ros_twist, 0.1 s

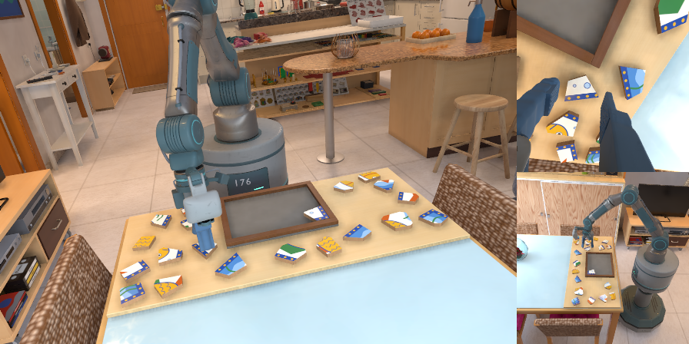R 606 -157 804, 17 3 -98, 97 16 18, 67. Base. Camera 1309 -118 1295, -89 12 -43, 19 98 -11

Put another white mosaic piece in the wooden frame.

twist: {linear: {x: -0.003, y: -0.007, z: -0.052}, angular: {x: 0.00, y: 0.00, z: 0.00}}
gripper: {position: 0.067}
cmd_vel: {linear: {x: 0.000, y: 0.000}, angular: {z: 0.00}}
